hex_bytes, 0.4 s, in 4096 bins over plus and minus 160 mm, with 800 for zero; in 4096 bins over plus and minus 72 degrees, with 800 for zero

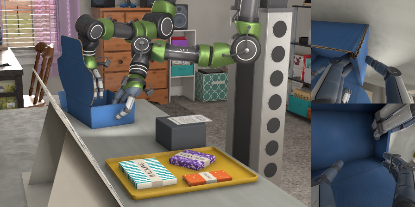R -215 366 1583, 16 93 -32, 47 -36 -81, 94, tips 0 -57 146, 12 54 146, -12 54 147. L -126 416 1541, -48 88 -2, 38 19 -90, 3, tips 0 11 142, 12 -9 145, -12 -8 145. Base. Camera 454, 0 24 97, 100 -1 0

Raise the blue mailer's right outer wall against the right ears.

9424264FE7AA7BD7EB84B8008B98018007467FF80074A7FE800800800800800800FFF800800800800800800800800800800800800
